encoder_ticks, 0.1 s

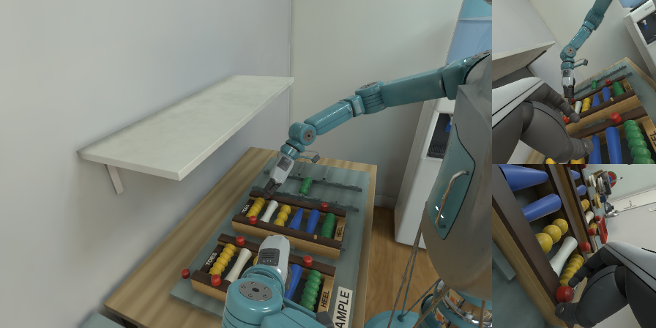R joints 73 29 -87 80 79 -31 -53, 581 -53 83, 47 3 -88, -1 100 3, 17, tips 15 24 124, 15 69 126, 6 43 67. L joints 33 71 -38 97 134 -60 -73, 419 283 170, -2 -44 -90, -32 86 -41, 17, tips 15 -25 124, 16 -70 126, 6 -43 74. Torso joints 303. Base. Camera 315 623 618, 39 -77 -50, -91 -42 -6
2881,2380,1053,2964,2951,1693,1450,17,15,24,124,15,69,126,6,43,67,2428,2860,1615,3148,3576,1360,1217,17,15,-25,124,16,-70,126,6,-43,74,303,0,0,2048

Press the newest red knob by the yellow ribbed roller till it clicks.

2881,2380,1053,2964,2951,1693,1450,16,15,25,124,15,68,125,6,43,72,2428,2861,1615,3148,3576,1360,1217,17,16,-24,124,16,-70,126,6,-43,74,303,0,0,2048
